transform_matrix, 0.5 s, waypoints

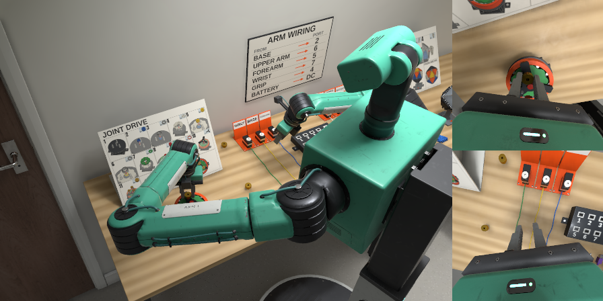R 473 -223 945, 34 3 -94, 8 -100 0, 23. L 543 197 907, 1 -1 -100, -66 -75 0, 24. Base. Camera -191 769 1996, 50 -52 -69, -72 -70 1
right matrix: 0.937 0.080 0.339 0.473 0.075 -0.997 0.026 -0.223 0.340 0.001 -0.940 0.945; gripper: 0.023
left matrix: 0.752 -0.659 0.009 0.543 -0.659 -0.752 -0.011 0.197 0.014 0.003 -1.000 0.907; gripper: 0.024
base: 0.000 0.000 0.000

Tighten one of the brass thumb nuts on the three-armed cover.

right matrix: 0.937 0.082 0.339 0.473 0.077 -0.997 0.026 -0.222 0.340 0.002 -0.941 0.945
left matrix: 0.991 0.132 0.012 0.544 0.132 -0.991 -0.001 0.198 0.011 0.003 -1.000 0.907; gripper: 0.039
base: 0.000 0.000 0.001
